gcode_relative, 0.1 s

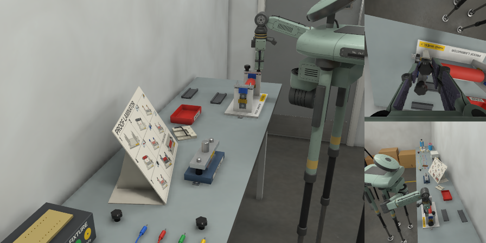R 582 -226 186, 0 0 -100, -51 86 0, 32. Base. Camera -362 1529 735, 59 -69 -41, -77 -64 -3

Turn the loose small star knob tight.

G91 G1 X0.0 Y0.0 Z0.0 A0.0 B0.0 C-12.3 S24.2
